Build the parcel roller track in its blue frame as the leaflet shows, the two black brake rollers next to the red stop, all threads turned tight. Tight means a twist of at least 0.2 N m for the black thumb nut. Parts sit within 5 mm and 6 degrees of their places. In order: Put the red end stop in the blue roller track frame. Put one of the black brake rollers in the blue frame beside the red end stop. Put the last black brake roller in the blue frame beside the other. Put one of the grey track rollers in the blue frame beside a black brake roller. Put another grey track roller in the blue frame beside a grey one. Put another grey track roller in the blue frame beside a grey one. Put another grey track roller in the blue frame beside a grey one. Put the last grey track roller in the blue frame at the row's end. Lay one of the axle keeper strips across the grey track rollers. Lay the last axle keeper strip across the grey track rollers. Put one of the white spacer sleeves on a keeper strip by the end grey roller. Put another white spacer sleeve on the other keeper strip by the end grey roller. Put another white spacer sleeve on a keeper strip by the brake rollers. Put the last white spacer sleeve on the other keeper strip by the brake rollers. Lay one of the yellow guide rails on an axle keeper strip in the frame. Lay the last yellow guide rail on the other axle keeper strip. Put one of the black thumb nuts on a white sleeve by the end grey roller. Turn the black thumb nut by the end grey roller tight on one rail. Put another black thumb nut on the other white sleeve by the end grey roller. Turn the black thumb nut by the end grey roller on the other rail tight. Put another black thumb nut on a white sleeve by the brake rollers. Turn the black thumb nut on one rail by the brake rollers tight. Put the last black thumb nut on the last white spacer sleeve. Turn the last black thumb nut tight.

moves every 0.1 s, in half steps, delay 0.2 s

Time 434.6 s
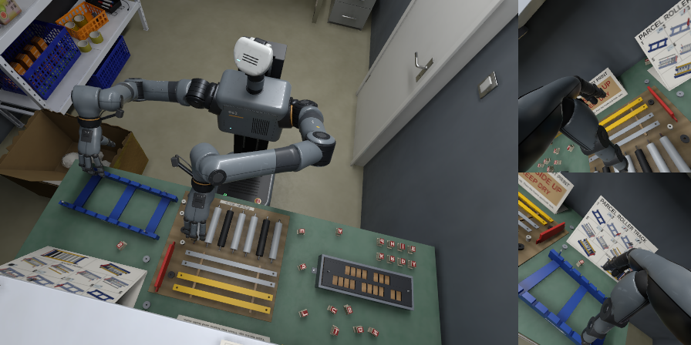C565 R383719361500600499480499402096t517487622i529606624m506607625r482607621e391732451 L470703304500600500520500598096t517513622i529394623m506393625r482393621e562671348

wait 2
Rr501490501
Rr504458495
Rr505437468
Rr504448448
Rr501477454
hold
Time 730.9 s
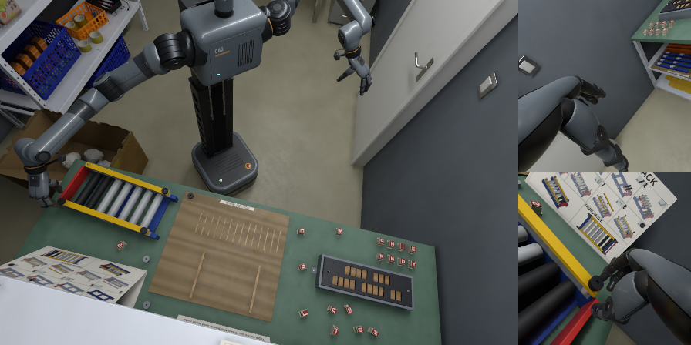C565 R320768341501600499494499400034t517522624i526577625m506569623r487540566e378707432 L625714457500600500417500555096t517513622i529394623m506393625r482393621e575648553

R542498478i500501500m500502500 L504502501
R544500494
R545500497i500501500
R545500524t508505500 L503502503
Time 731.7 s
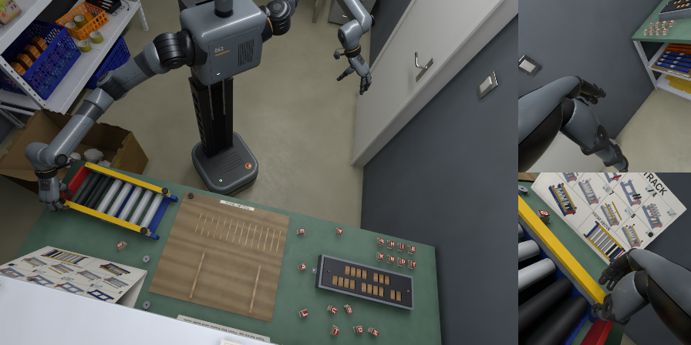C565 R332768338499600499494499400032t518522624i526571625m506571624r487540566e379710438 L626715458500600500416500555096t517513622i529394623m506393625r482393621e575648554

R444502505 L495498495
R445504518m500495499 L495498495
R451500518 L498498499
R475500481i499493499m500499500
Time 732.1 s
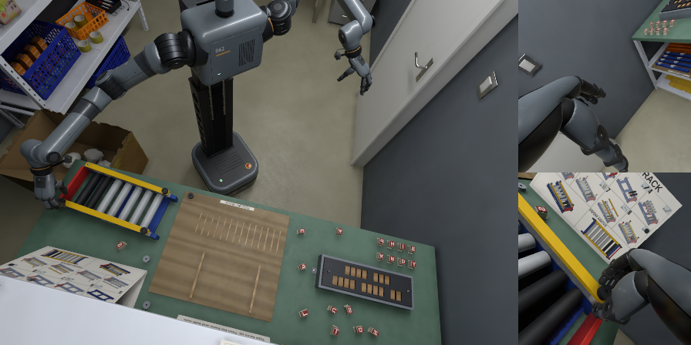C565 R325768339500600498495499400035t517523624i526573625m506575625r487540566e378708434 L626715458500600500416500555096t517513622i529394623m506393625r482393621e575648554

R503498444i499492499
R527498448i500497500m500501500 L501500504
R540500480i500501500
R544500496i500501500 L501500504
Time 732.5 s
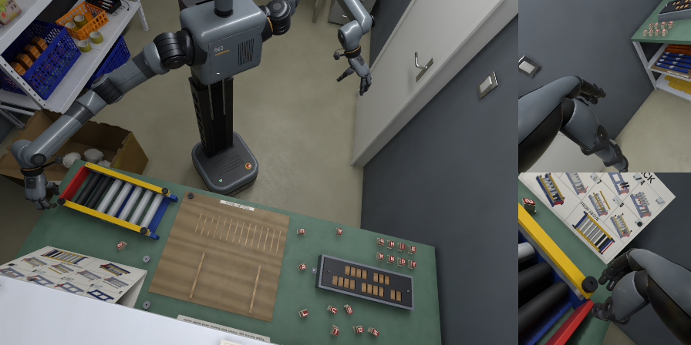C565 R319768337501600498494498400032t517522624i526571625m506571624r487540566e378706425 L625714457500600500417501555096t517513622i529394623m506393625r482393621e576648553

R542500494i500501500
R520500505t507504500 L503502505
R495500522t506506499
R487502522t504505499
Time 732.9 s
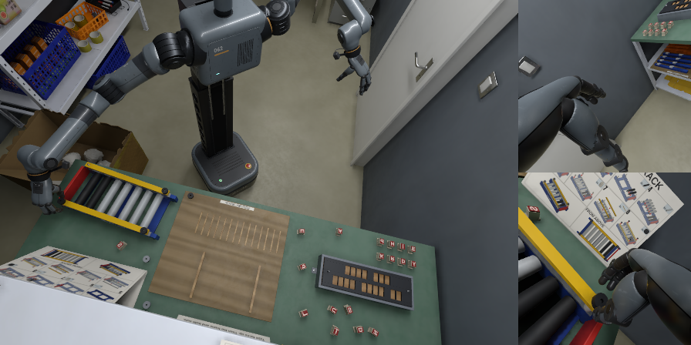C565 R326768334500600499493499400038t513517624i526571625m506572624r487540566e379708430 L625714458501600500417501555096t517513622i529394623m506393625r482393621e575648553

R489504513t500501500 L497498497
R490500509t498499500 L497498497
hold
hold
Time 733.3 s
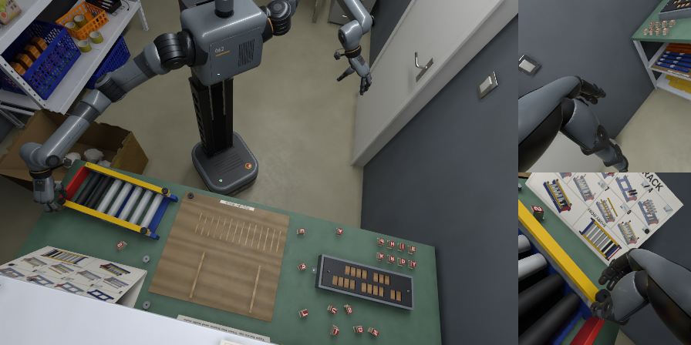C565 R326768337500600499494499400032t519523623i526571625m506572624r487540566e378709432 L626715458500600500416500555096t517513622i529394623m506393625r482393621e575648554

hold
R503500497t500502500i500497500m500498500
R505500497t500507500i499492500m500492500
Rt500511500i499489500m500488500
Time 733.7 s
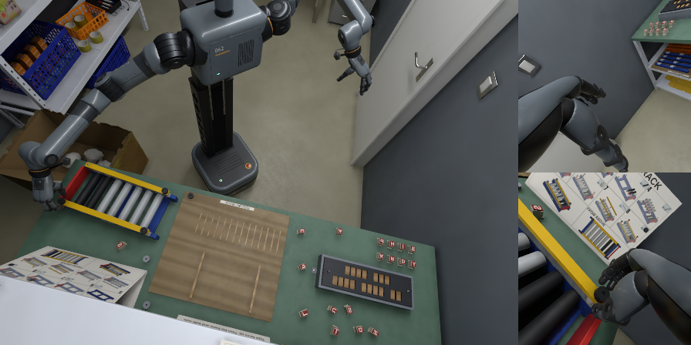C565 R325768337500600499494499400033t517522623i526571625m506572624r487540566e378708432 L626715458500600500417500555096t517513622i529394623m506393625r482393621e575648553

Rt500510500i500495500m500493500
Rt500498500i500497499m500499499
Rt501513496i499493497m500492496r500501499
Rt503528489i499486495m500484493r500500497
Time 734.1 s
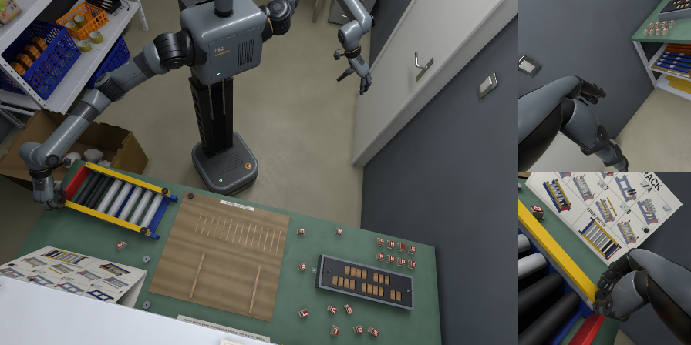C565 R326768337500600499494499400020t517528624i525563625m506566626r487540566e378709433 L626715458500600500417500555096t517513622i529394623m506393625r482393621e575648553

R500500502500502500500t505538482i498481493m500479490
R500500502500516500500t504531486i499485494m500483492r500500497
R500500500500530500500t504525491i499488496m500485494r500500497 L500500502
R500500500500536500500r500500497
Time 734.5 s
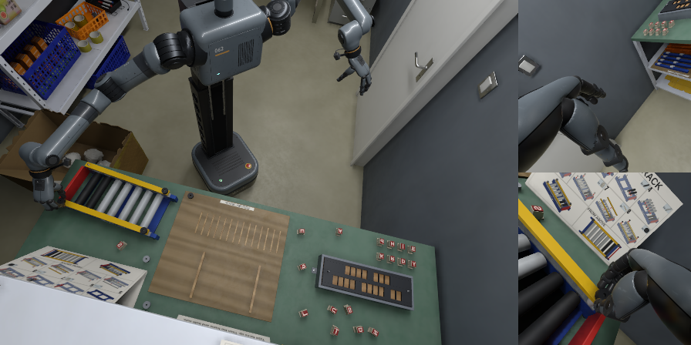C565 R326768337500600499493499400016t516530623i525561624m506565624r487540564e378709433 L626715458500600500417500555096t517513622i529394623m506393625r482393621e575648553

R500500500500538500500t506529488i499486495m500483492r500500497
R498500500500538500500t507533485i499485494m500481491r500500497e503510514
R498500500500538500500t509536483i499484494m500479490
R496500501500538500500i499486494r500501498
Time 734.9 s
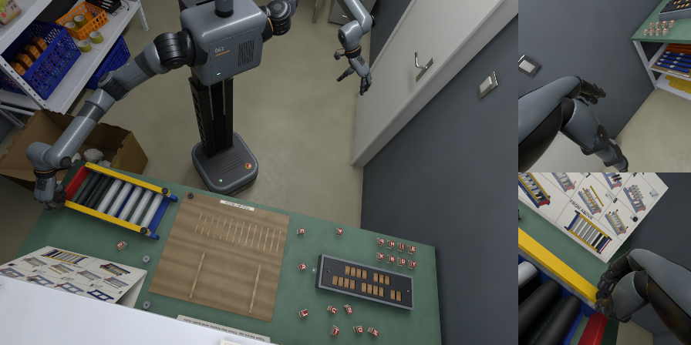C565 R326768337500600499469499405016t514530623i525560624m506566625r487540561e379711436 L626715458500600500417500555096t517513622i529394623m506393625r482393621e575648553

R494498501500538500500t507536482i499484494m500475488
R493498504500538500500i499486494r500501499 L498498500
R493500504500538500500
R493500506500540500500t506534484i499488495m500476489r500501499
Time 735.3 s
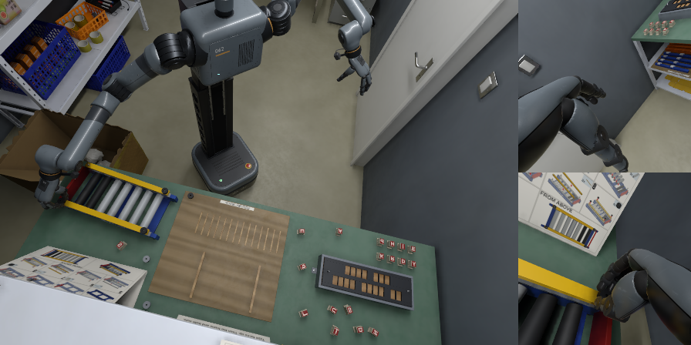C565 R327768336500600499445499417012t517533622i524557623m506566625r487541558e381715437 L626715458500600500416500555096t517513622i529394623m506393625r482393621e575648554

R493500506500538500500t506532486i499489496m500477490
R494500508502530500500t506530487i499491496m500478490r500501499
R494500508502520500500t506529488i499491497m500479491
R494500508502516500500t506526490i499493497m500481492
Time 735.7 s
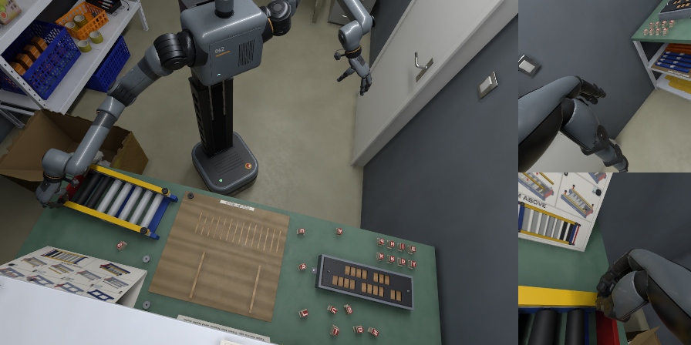C565 R326768336500600498424499435012t516532622i524556623m506566625r487542557e385719435 L626715457500600500416500555096t517513622i529394623m506393625r482393621e575648554

R494500510502514500500t506525491i500494498
R494500510502514500500t506523492i500495498m500482493
R494500508502514500500t507522492i500496498m500482492
R494500510502514500500t507521492
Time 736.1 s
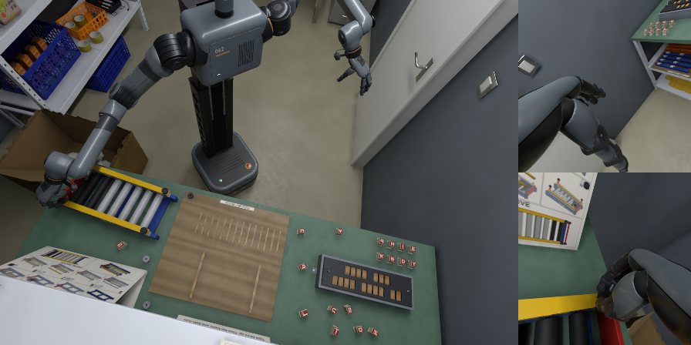C565 R326768336500600498417499444013t515532623i524556623m506566625r486543556e386720433 L626715457500600500416500555096t517513622i529394623m506393625r482393621e575648553

R494500510502514500500i500496499
R494500510502516500500t507524491i500494498m500481491 L499498504
R494500510502516500500t507527489i499492497m500479490
R494500510502516500500m500479491
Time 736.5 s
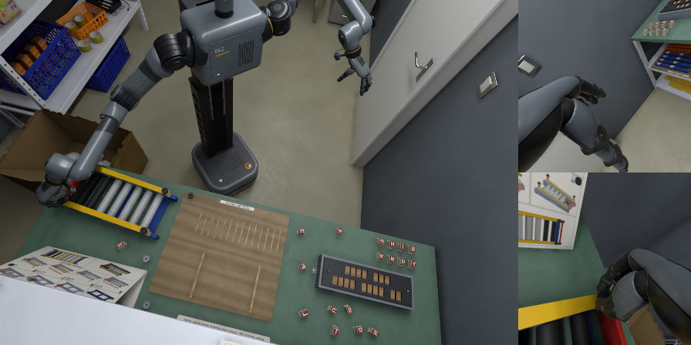C565 R326768336500600498413499451013t516532623i524557623m506566625r486543556e387721431 L626715457500600500417500555096t517513622i529394623m506393625r482393621e575648553

R495500512502516500500t507528489m500478490 L499500504
R495500512502514500500
R495500512502514500500
R495500512502516500500
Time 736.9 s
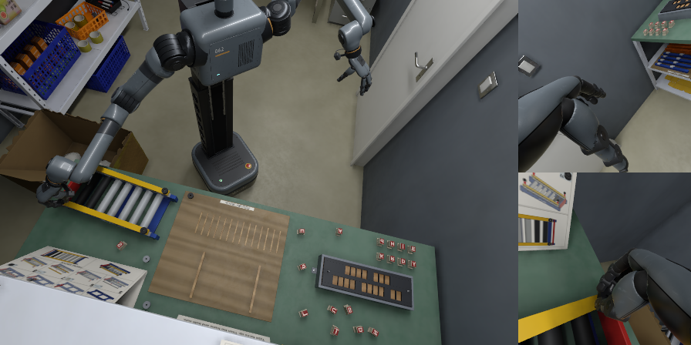C565 R326768335500600498408499460012t516532623i524556623m506566625r486543556e388721429 L626715457500600500417500555096t517513622i529394623m506393625r482393621e575648553

R495500512502516500500t507526490i500494498m500479491
R499498504500498500500
hold
R499498504
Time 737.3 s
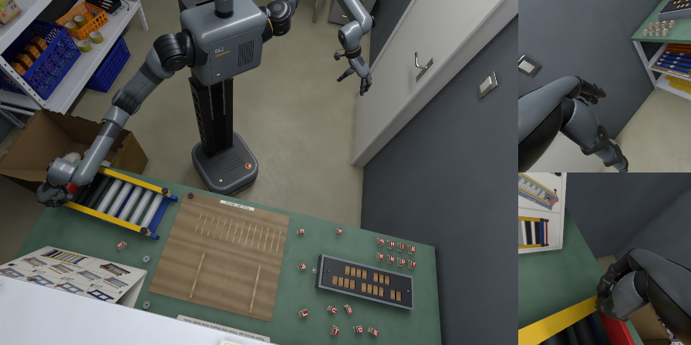C565 R326768335500600498405499468012t515532623i524556623m506566625r486543556e389722427 L626715457500600500417500555096t517513622i529394623m506393625r482393621e575648553

hold
R499498504 L500500502
R500498502500500500500t507525491i500495498
hold
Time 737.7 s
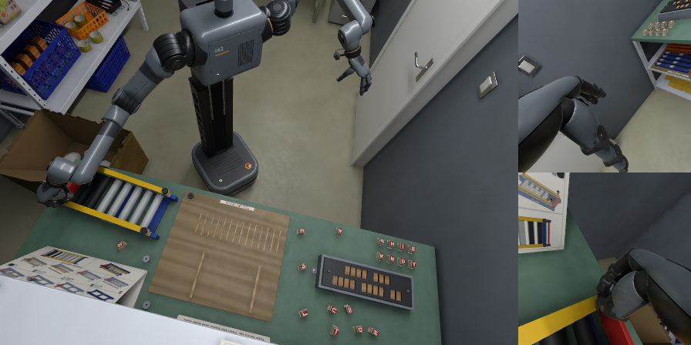C565 R326768335500600498406499465012t516532623i524556624m506566625r486543556e389722427 L626715457500600500417500555096t517513622i529394623m506393625r482393621e575648553

hold
L500500502
R500498500500500500500
hold
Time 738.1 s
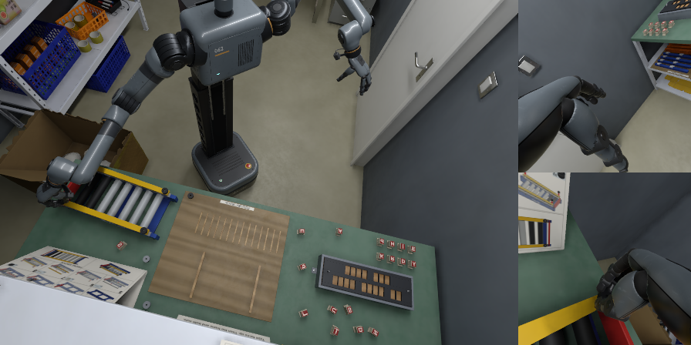C565 R326768335499600498407499464012t516532623i524556624m506566625r486543556e389722428 L625715458500600500417500555096t517513622i529394623m506393625r482393621e575648553

hold
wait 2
Rt505514495i500498499m500488495
Rt500501500i500499500m500499500
Rt500499500i500501500m500501500
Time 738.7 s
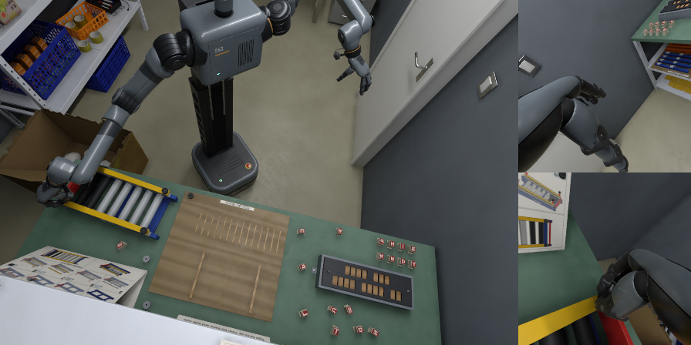C565 R326768335499600498407499464013t516532623i524556623m506566625r486543556e389722428 L626715458500600500417500555096t517513622i529394623m506393625r482393621e575648554

Rt500499500i500502500m500501500
Rt500499500i500503500m500501500
Rt500498500i500503500m500502500
R499500502t501493500i501512501m500507499r500499503
Rt501493500i501513501m500507499r500499505 L500500498
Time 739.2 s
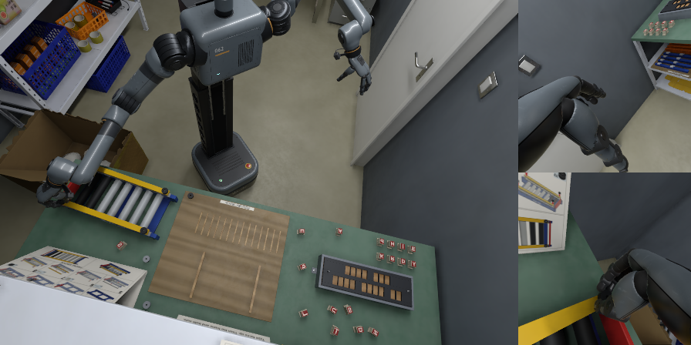C565 R326768335499600498407499464017t515529623i524558624m506568626r486543556e389722427 L626715458500600500417500555096t517513622i529394623m506393625r482393621e575648554

Rm500503499r500500506
Rm500498499r500499506
R500500502500488500500i500501500m500497500r500499505
R500500502502460500500
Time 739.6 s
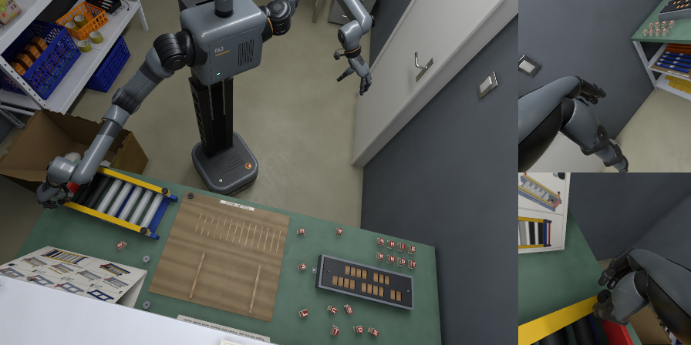C565 R326768335499600498407499464033t516523623i526571625m506575625r487542561e389722428 L626715458500600500417500555096t517513622i529394623m506393625r482393621e575648553

R499500504502436500500
R497500505500424500500r500500501
R499500502500422500500
R499500502500422500500
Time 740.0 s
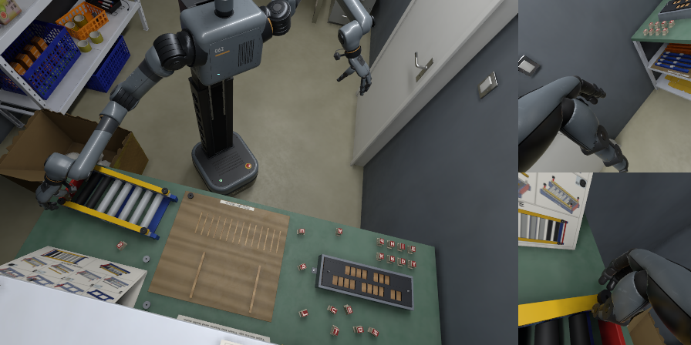C565 R326768335500600499419499441033t516522623i526572625m506572625r487541566e386720432 L626715457500600500417500555096t517513622i529394623m506393625r482393621e575648553

R498498500498424500500
R498500500498424500500
R499498502500436500500
R499494506502464500500
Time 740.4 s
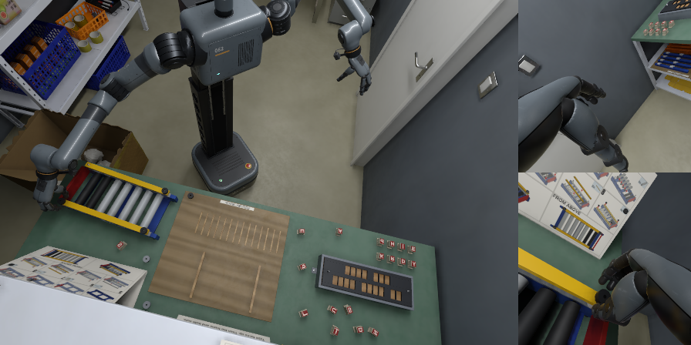C565 R326768336500600499464499407033t516522623i526572625m506572625r487541566e379711436 L626715458500600500417500555096t517513622i529394623m506393625r482393621e575648553

R500494508501488498500
R500498508
hold
hold
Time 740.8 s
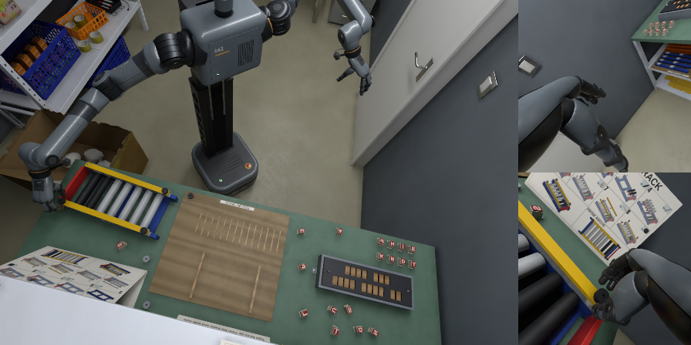C565 R326768337500600499494499400033t516522623i526572625m506572625r487541566e377707433 L625715457500600500417500555096t517513622i529394623m506393625r482393621e575648553

hold
R500502498t501501500i500498500m500497500
R497502497t501507500i499492500m500492500
R498502499t500511500i499488500m500488500
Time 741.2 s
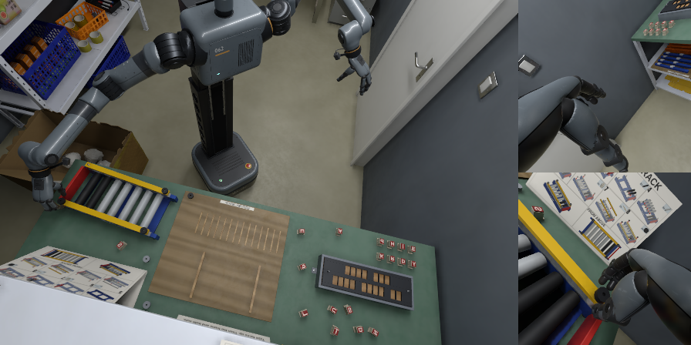C565 R326768337500600499494499400033t516522623i526572625m506572625r487541566e377707433 L626715458500600500417500555096t517513622i529394623m506393625r482393621e575648553

Rt500510501i500495500m500494500
Rt500498500
Rt502513495i499492497m500493496r500500499
Rt504528488i499484494m500485492r500500497
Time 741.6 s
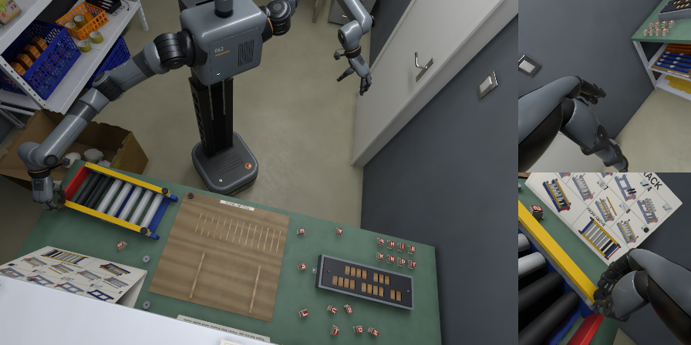C565 R325768337500600499494499400020t516528624i525564625m506564626r487541566e377707432 L626715458500600500417500555096t517513622i529394623m506393625r482393621e575648553

R500500500500502500500t505538482i498479492m500481490
R500498500500516500500i498479492r500500497
R502498500500530500500t506537483i498478492m500481491r500500497
R500498500500536500500t507537482
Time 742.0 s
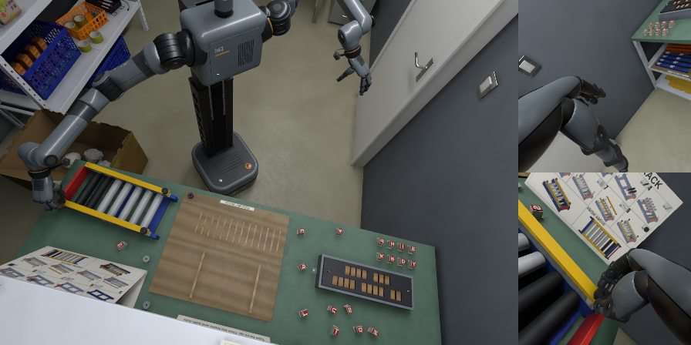C565 R325768337501600499493499400017t516530623i525564624m506562624r487541564e377707432 L625715457500600500417500555096t517513622i529394623m506393625r482393621e575648553

R500500500500538500500t509538482r500500497
R500500500500538500500t510537483i498481493
R498500500500538500500t511535484i499483493m500481491r500501497
R496500501500538502500t510533486i499485494m500482491
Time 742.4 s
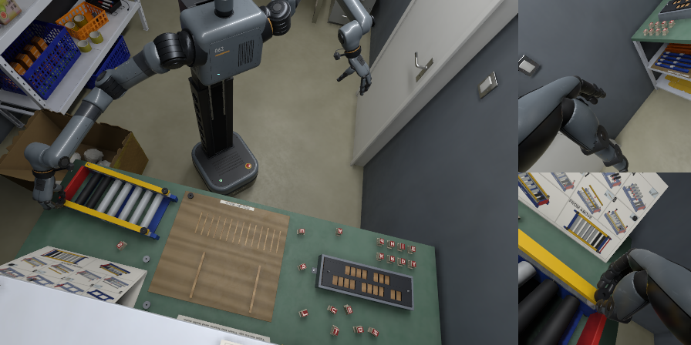C565 R326768337501600499469499405017t512529623i525561624m506563624r487541561e378709436 L626715458500600500417500555096t517513622i529394623m506393625r482393621e575648553

R497500503500538502500t509531487i499488495m500483492r500501498
R497500503500538500500t509530488i499489496r500501498
R495500505500538500500t510529488i499490496
R495500505500530500500r500501499
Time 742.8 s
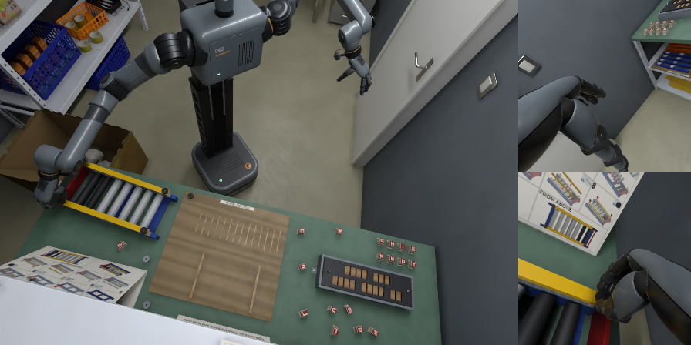C565 R326768336500600499445499417015t513530623i525559624m506564625r487542558e380713437 L626715458500600500416500555096t517513622i529394623m506393625r482393621e575648554

R495500505500520500500
R495500505500516500500
R499500502500500500500t510530487m500481491
hold
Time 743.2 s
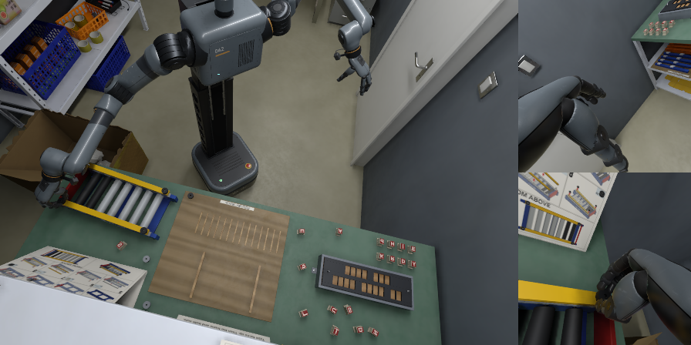C565 R326768336500600498429499429016t514530623i525559624m506565625r486543556e383716436 L626715457500600500416500555096t517513622i529394623m506393625r482393621e575648554

hold
Rt511530487m500480491
R499498502
R500500502500500500500t512532487
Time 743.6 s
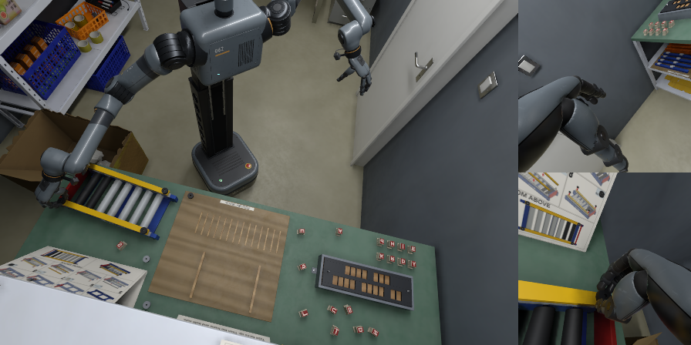C565 R326768336500600498430498429016t514530622i525559624m506565625r486543556e383716436 L626715457500600500417500555096t517513622i529394623m506393625r482393621e575648553

hold
R499500502
L500500502
hold
R500500500500500500500
hold
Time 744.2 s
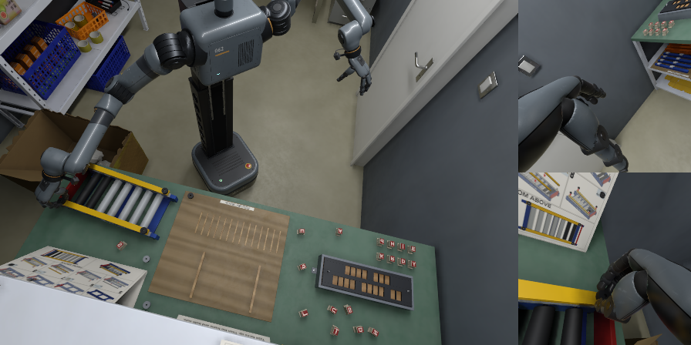C565 R326768336499600498431498428016t515530623i525559624m506565625r486543556e383716436 L626715457500600500417500555096t517513622i529394623m506393625r482393621e575648553

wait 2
Rt507520494i499494498m500487495
Rt501503499i500499499m500498499
Rt500499500i500501500m500501500
Rt501499500i500502500m500501500
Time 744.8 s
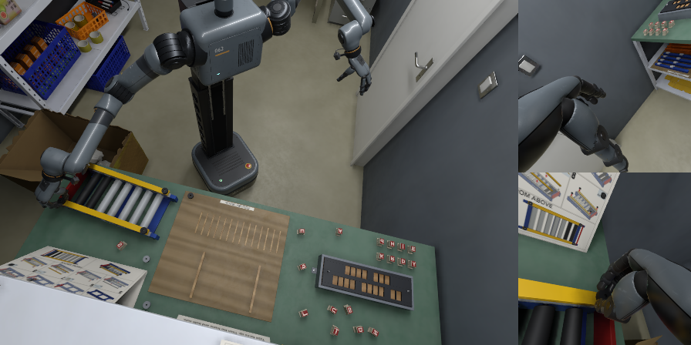C565 R326768336499600498431498427016t515529623i525559624m506565625r486543556e383716436 L626715458500600500417500555096t517513622i529394623m506393625r482393621e575648553

Rt501499500i500502500m500502500
Rt501498500i500503500m500502500
Rt501494500i501509501m500507500r500499503
Ri501510501m500505500r500498506
Rt501497501m500502500r500497507
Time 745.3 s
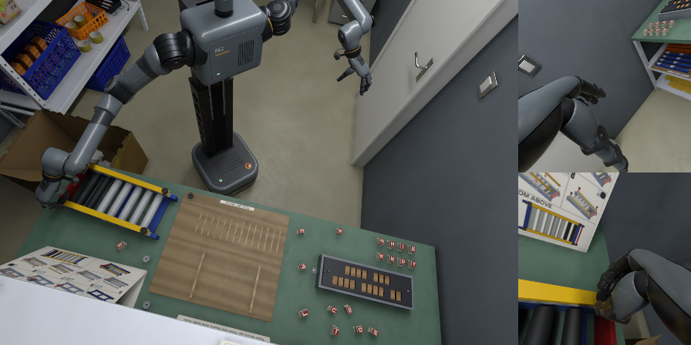C565 R326768336499600498431498428022t515527623i525562624m506568625r486543556e383716436 L626715458500600500417500555096t517513622i529394623m506393625r482393621e575648553

Rr500499506
R500492500t501500500r500500504
R500478500500502500500t501500500r500500503
R511464503501500498500
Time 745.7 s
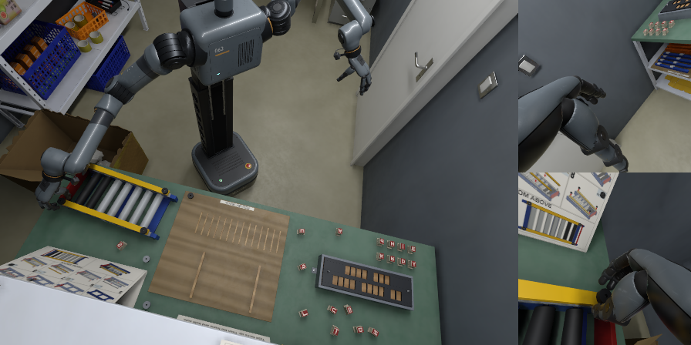C565 R326768336499600498431498428033t516522624i526571625m506572625r487540563e383716436 L626715458500600500417500555096t517513622i529394623m506393625r482393621e575648553

R539458507501490498500
R569464512500482500500
R592480515500476500500
R605496516502474500500
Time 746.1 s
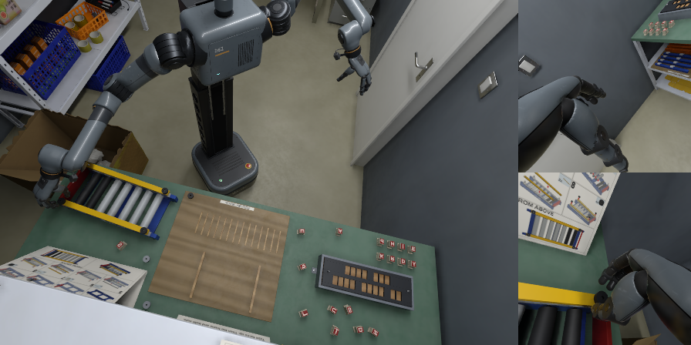C565 R330762337500600498432499426033t517522624i526572625m506572625r487540566e382715439 L625715458500600500417500555096t517513622i529394623m506393625r482393621e575648553

R609502515502472500500
R609502515501472498500e506504544
R609502517501472498500e506500540
R607502517500474498500e508502533
